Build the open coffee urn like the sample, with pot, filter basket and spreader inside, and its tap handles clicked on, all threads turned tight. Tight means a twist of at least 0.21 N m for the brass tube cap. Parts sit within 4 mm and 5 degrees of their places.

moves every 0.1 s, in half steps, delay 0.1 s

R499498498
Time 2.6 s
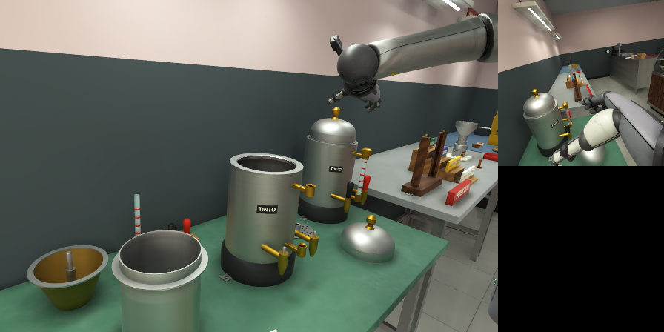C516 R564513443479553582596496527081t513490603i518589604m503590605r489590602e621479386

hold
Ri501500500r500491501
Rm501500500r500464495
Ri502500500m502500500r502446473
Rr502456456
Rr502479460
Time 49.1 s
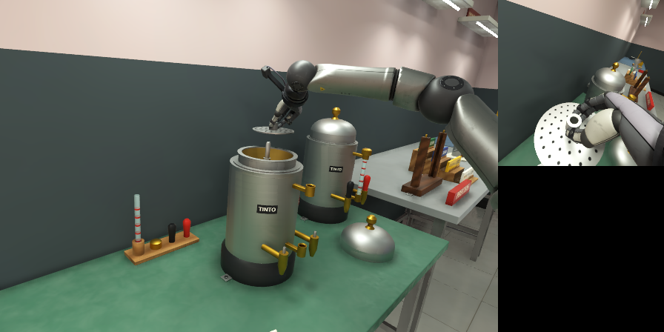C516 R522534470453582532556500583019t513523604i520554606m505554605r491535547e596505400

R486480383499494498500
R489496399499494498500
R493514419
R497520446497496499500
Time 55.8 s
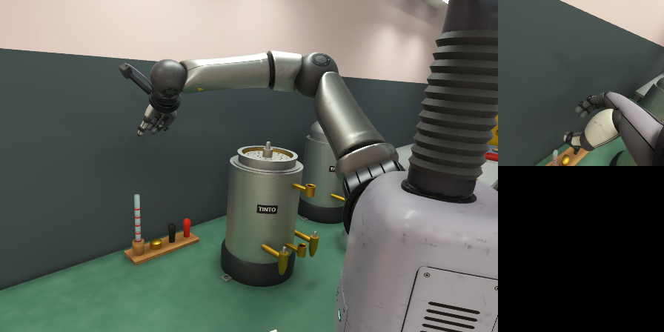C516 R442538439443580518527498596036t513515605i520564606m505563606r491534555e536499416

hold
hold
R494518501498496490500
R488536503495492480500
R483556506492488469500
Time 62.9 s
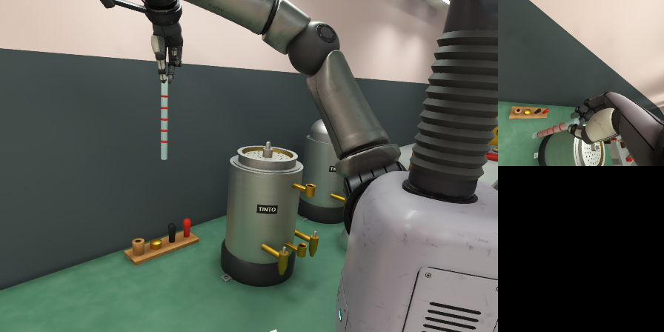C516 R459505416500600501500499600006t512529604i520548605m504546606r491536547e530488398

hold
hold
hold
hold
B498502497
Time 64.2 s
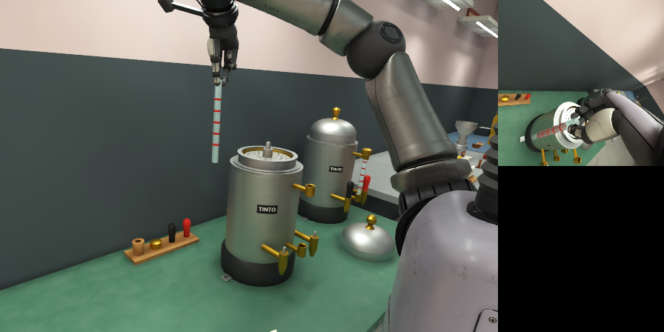C516 R490505416500600500522500598006t512529604i520548606m504546606r491536547e556487384

R501498497 B469540427
B472536433
B476532442
B480525453
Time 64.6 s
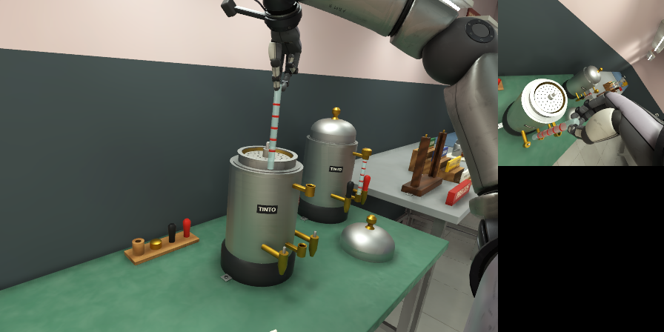C516 R520505410500600500542500591006t512529604i520548606m504546606r491536547e577488366

B486518467
B492509482
hold
hold
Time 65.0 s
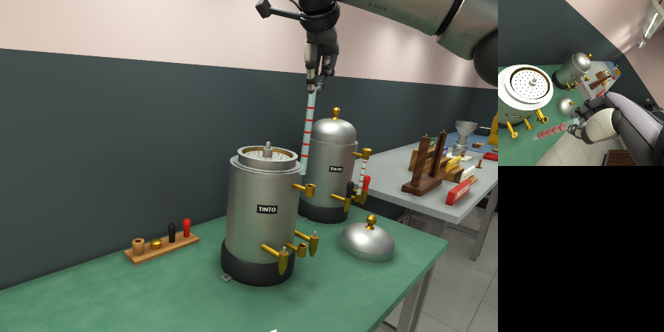C516 R534505404500600500551500586006t512529604i520548606m504546606r491536547e586488355

hold
hold
hold
R504502505
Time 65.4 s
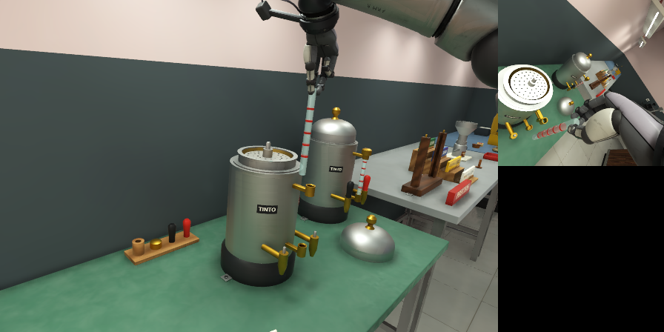C516 R534505406500600500551500586006t512529604i520548606m504546606r491536547e586488355

R512508516
R519514526
R523518534
R527522538
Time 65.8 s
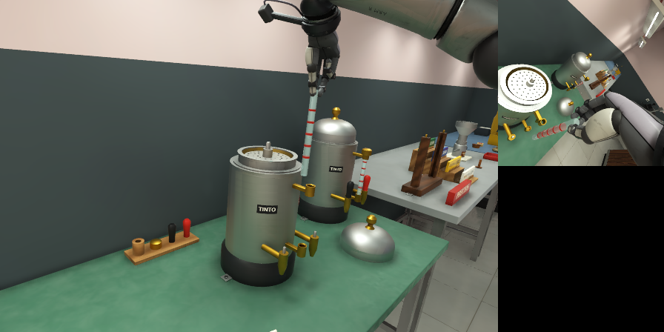C516 R535506408500600500551500586006t512529604i520548606m504546606r491536547e588488356

R530524544
R530524544
R527520538
R518514525
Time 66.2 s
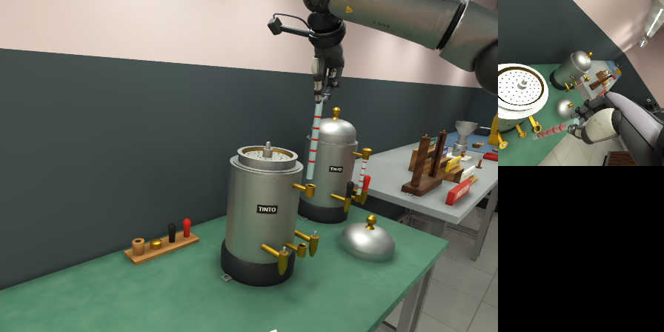C516 R540510415500600500551500586006t512529604i520548606m504546606r491536547e591491359

hold
hold
R499498498
hold
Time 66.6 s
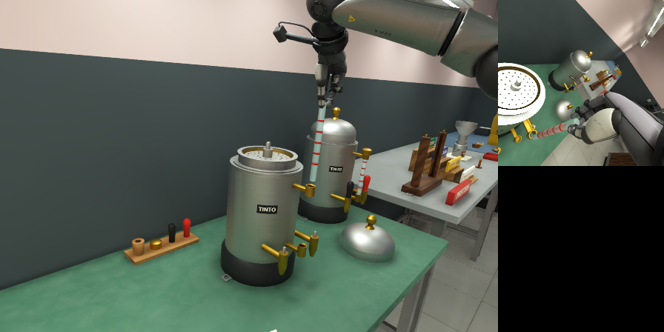C516 R542512418500600500551500586006t512529604i520548606m504546606r491536547e592492360

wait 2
R497504499504500500500
R496512500508500498500
R498522501
R497530499
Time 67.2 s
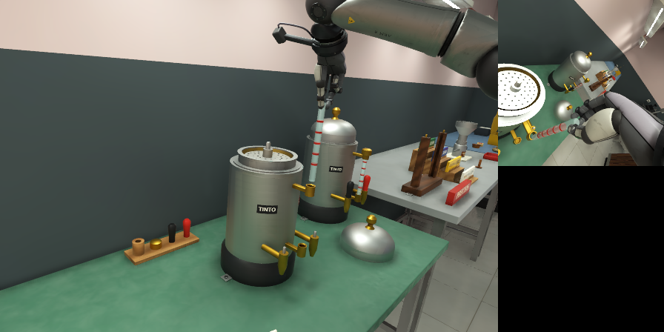C516 R542513419501600502551498586006t512529604i520548606m504546606r491536547e593492360

R499538498
R499544498
R499556498
R499568498
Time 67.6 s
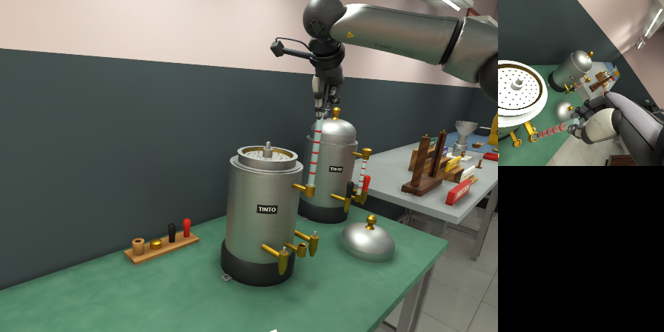C516 R542519419501600504551496586006t512529604i520548606m504546606r491536547e595493362

R498582496
R499592498
R498596496
R499594498
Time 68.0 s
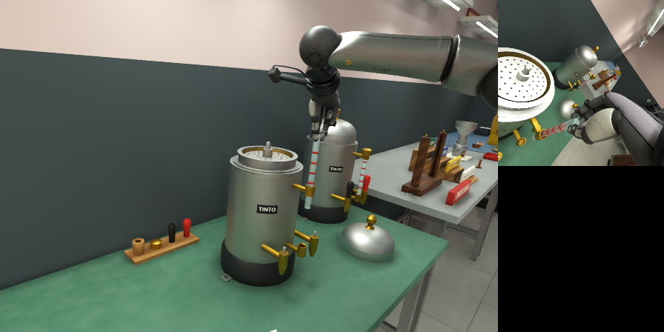C516 R542532419501600504551496586006t512529604i520548606m504546606r491536547e598496365

R498586496
R499572498
R498556496
R501544497
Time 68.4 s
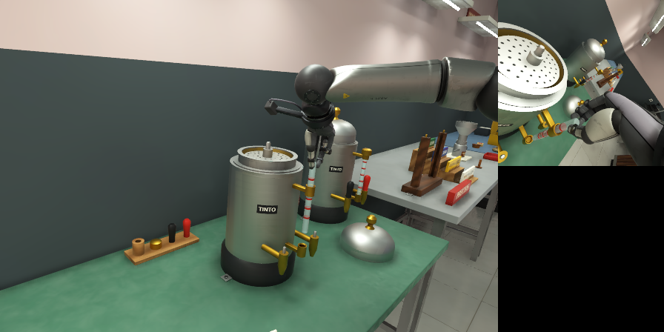C516 R542548419501600504551496586006t512529604i520548606m504546606r491536547e599500368

R501526497
hold
R499502498
hold
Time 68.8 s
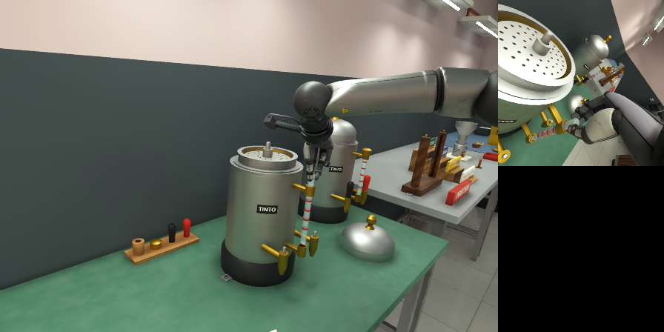C516 R542554419501600504551496586006t512529604i520548606m504546606r491536547e600502369

hold
hold
hold
R498504496
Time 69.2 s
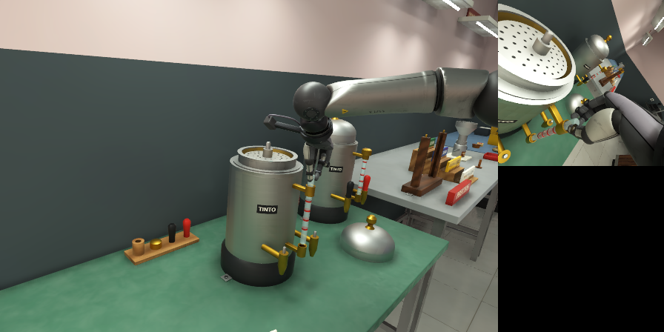C516 R542554419501600504551496586006t512529604i520548606m504546606r491536547e600502369

R498510496
R499516498
R499516498
R501512497
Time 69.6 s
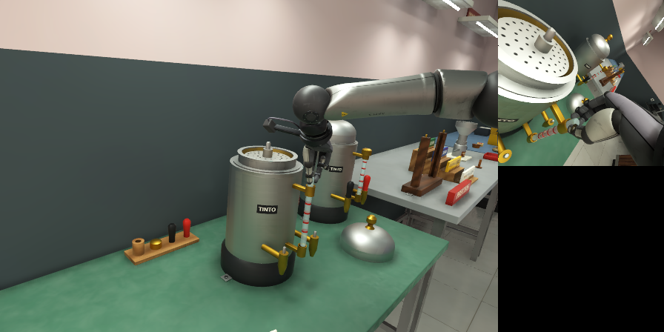C516 R542556419501600504551496586006t512529604i520548606m504546606r491536547e600502369

hold
R499502498
hold
R499500498
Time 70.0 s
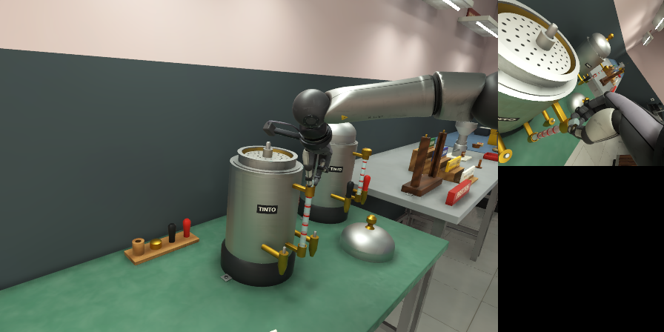C516 R542557419501600504551496586006t512529604i520548606m504546606r491536547e600503370

hold
hold
Rt500505499i499496499m500498499
Rt500501500i500499500m500499500
Rt500499500i500502500m500502500
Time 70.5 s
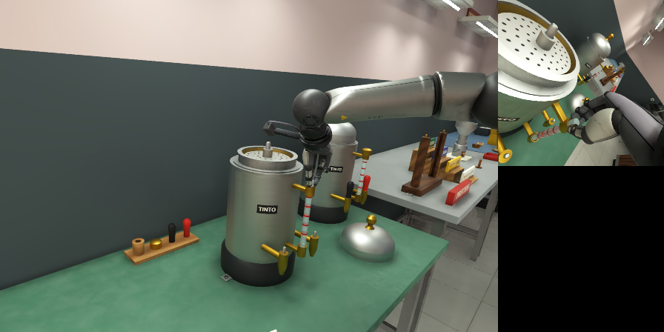C516 R542557419501600504551496586006t512528605i520548606m504546606r491536547e599503370

Rt500498500i500503500m500503500
Rt500497500i500504500m500505500
Rt500492499i500509499m500511500r500499502
R499498498t500488500i500514500m500519500r500499504
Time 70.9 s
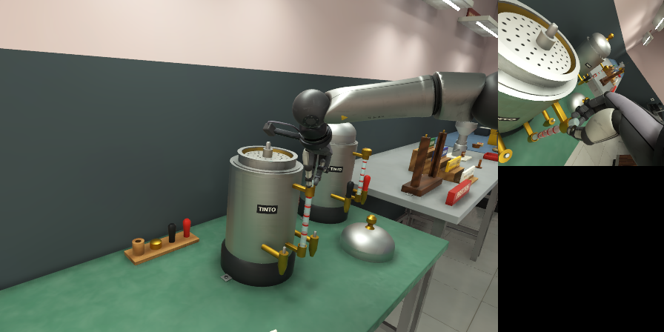C516 R542557419501600504551496586011t512526605i520551606m504548605r491536547e600503370

Rt501491500i500511500m501519499r500499504
Rm501508500r500499505
Rm501500500r500499504
Rt500499500r500500504
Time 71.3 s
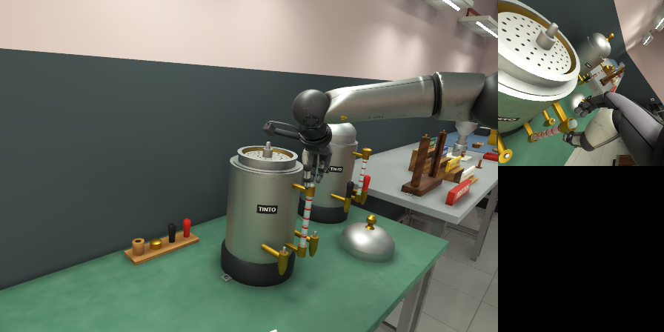C516 R542557419501600503551496586037t513516605i520563606m505567605r491534552e600503370

Rr500500502
Rm500499500
hold
R499486498
R499464498
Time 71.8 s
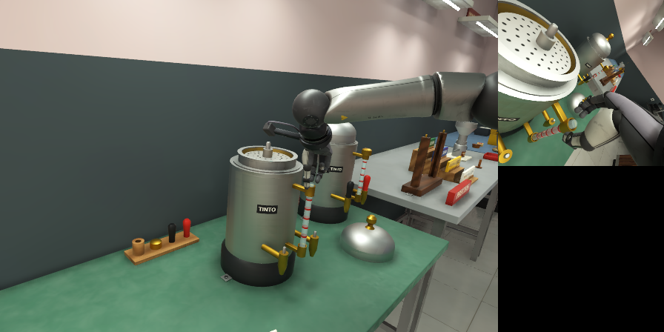C516 R542557419501600504551496586036t513515605i520563606m506564605r491534555e600503370

R499440498
R500422496
R500418496
R498420496
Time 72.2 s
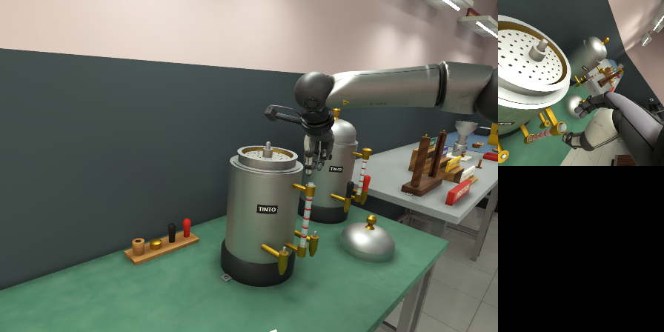C516 R542547419501600504551496586036t513515605i520563606m506564605r491534555e600500368

R499440498
R499464498
hold
hold
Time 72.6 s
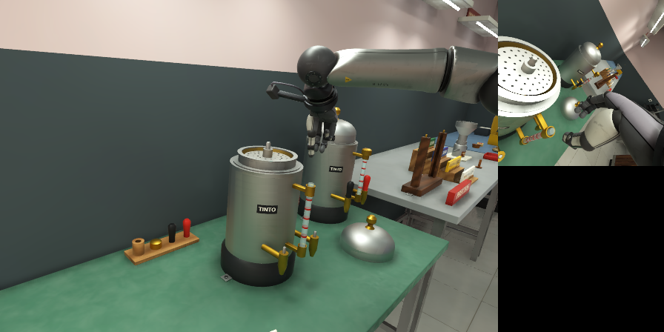C516 R542538419501600504551496586036t513515605i520563606m506564605r491534555e599498366

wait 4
R499500498
hold
hold
B501499503
B505496513
B511492528
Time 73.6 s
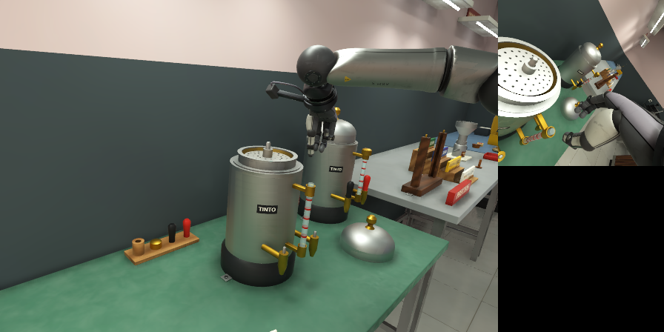C516 R541538419501600504551496586036t513515605i520563606m506564605r491534555e599498366

B516488542
B521484554
B525482564
B528480572
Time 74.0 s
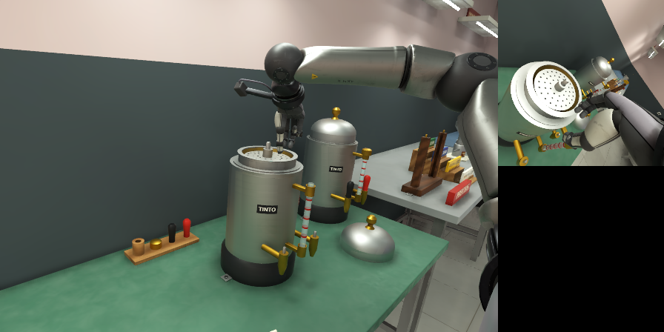C516 R521538422500600504539496592036t513515605i520563606m506564605r491534555e587498375

B529480576
B529479576
R498498496 B528480574
B526481568
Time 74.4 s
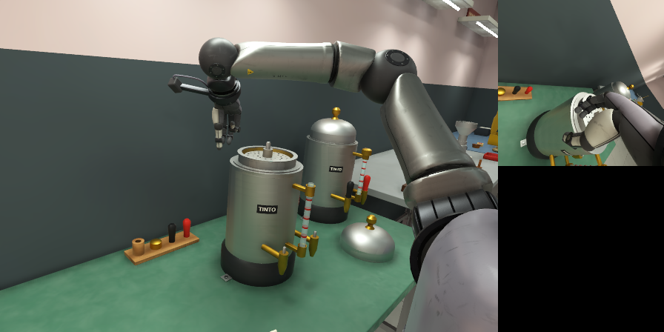C516 R486538420500600504518496598036t513515605i520563606m506564605r491534555e561498389

B523484560
B518487549
B513490536
B508494521
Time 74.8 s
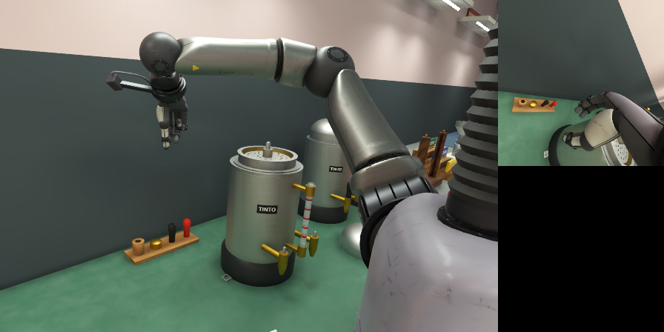C516 R460539414499600504502497600036t513515605i520563606m506564605r491534555e538497395

R505496497501500502500
hold
hold
hold
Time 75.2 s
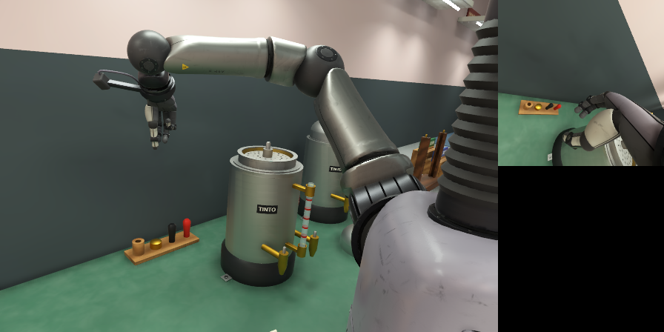C516 R457538412499600504500496600036t513515605i520563606m506564605r491534555e533497396

hold
R500516513500508504500
R499534527501518511500
R500554542501528517500
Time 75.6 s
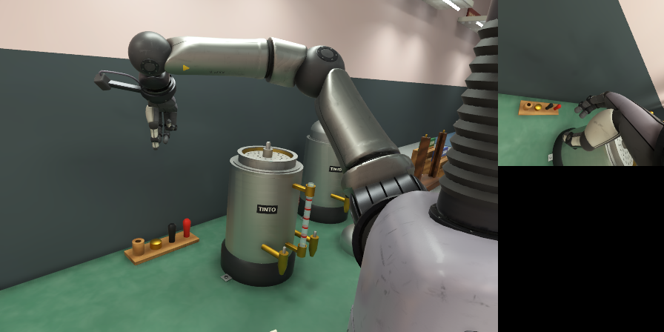C516 R457539414497600504502496600036t513515605i520563606m506564605r491534555e533498396

R498568552501532520500
R498578556501536521500
R498582556504538522500
R498582556507540523500
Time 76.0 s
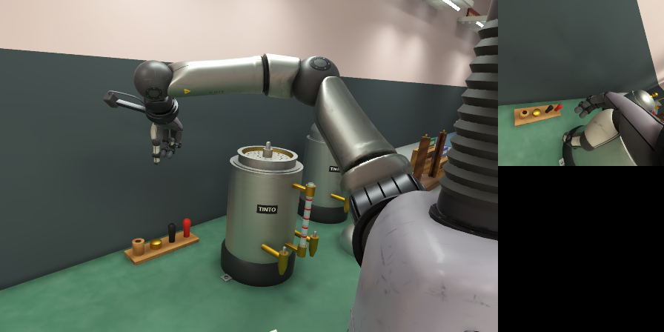C516 R456551423487599506521497598036t513515605i520563606m506564605r491534555e533502400

R498582556507538523500
R498584556508538523500
R500584555508538523500
R498584556510540522500
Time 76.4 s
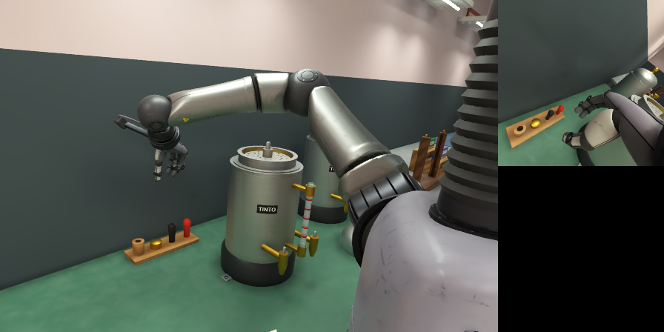C516 R455565433476596514543498590036t513515605i520563606m506564605r491534555e530508403

R497584555512540521500
R497584555514538520500
R497584555514538520500
R497582555516538519500
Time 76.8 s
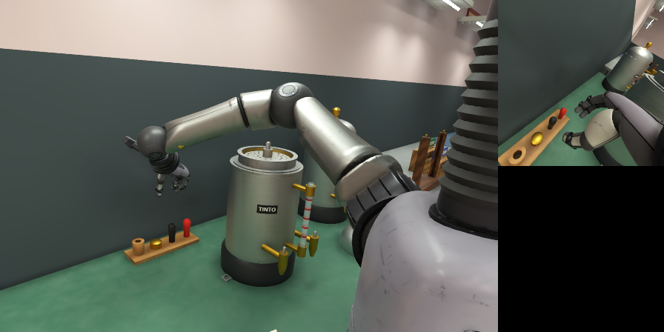C516 R454580443470592526563498578036t513515605i520563606m506564605r491534555e524514404

R497582555516538519500
R496580553517538516500
R496578553517536516500
R496568546515532513500
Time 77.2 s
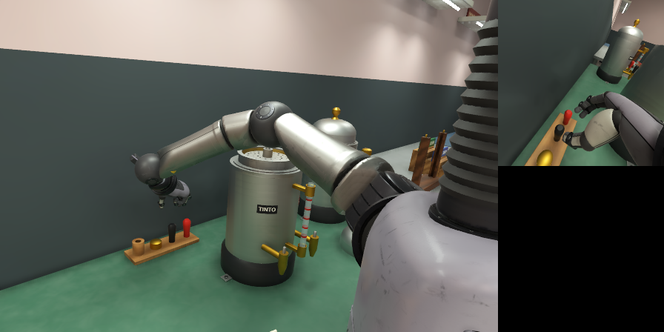C516 R454594453468585541579499562036t513515605i520563606m506564605r491534555e516524402

R497554539514526511500
R499532525510518506500
R499514512
hold
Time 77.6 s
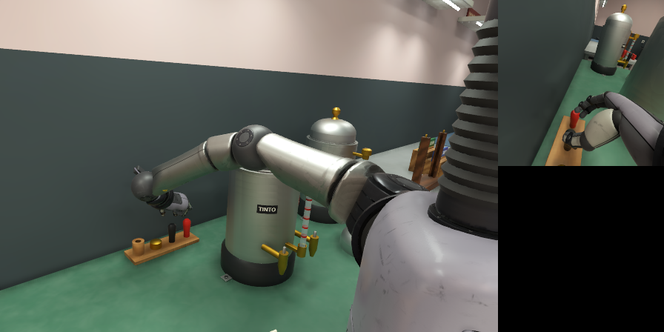C516 R453603460470580552587500549036t513515605i520563606m506564605r491534555e508535399

R502498499
hold
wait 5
R503496496
hold
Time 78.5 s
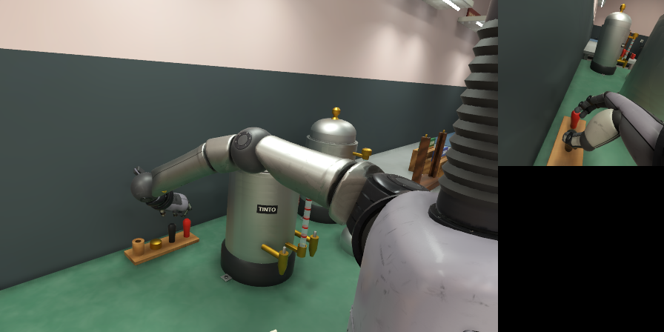C516 R453603460471580552587500549036t513515605i520563606m506564605r491534555e507537399

hold
hold
hold
R501510497
R501524497
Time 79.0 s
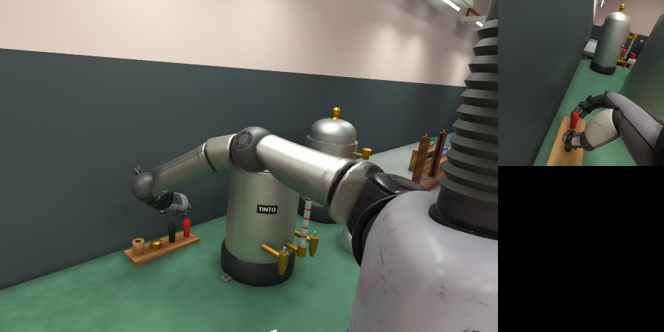C516 R453603460471580552587500549036t513515605i520563606m506564605r491534555e507536399

R501536497
R501540497
R501536497
R501532497
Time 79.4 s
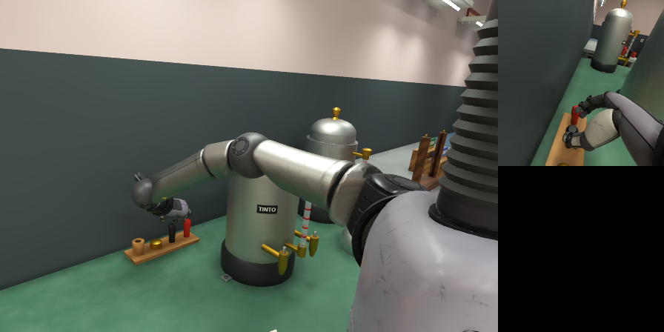C516 R453608460471580552587500549036t513515605i520563606m506564605r491534555e506540398

R501524497
R502518499
R502510499
R502506499
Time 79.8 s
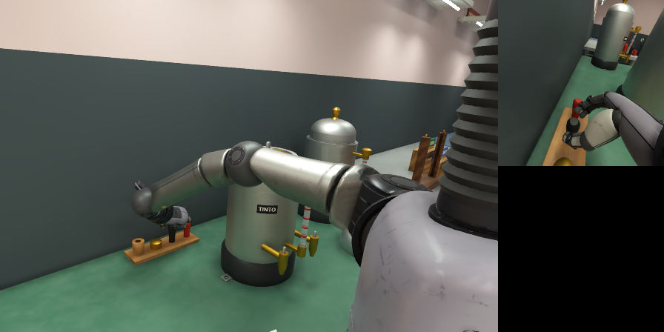C516 R453613460471580552587500549036t513515605i520563606m506564605r491534555e505544397

hold
hold
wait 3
Rt500506500i500493500m500495500
hold
